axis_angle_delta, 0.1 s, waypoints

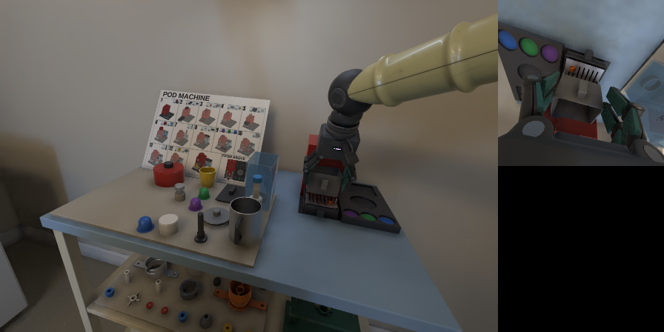R 842 -331 103, 34 1 -94, 2 100 1, 83. Camera 279 -238 341, 91 18 -38, 22 -97 7

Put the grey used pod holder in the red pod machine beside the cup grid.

position: 1.9 -0.1 0.0; rotation: -0.98 -0.02 0.20 0.1; gripper: 7.3
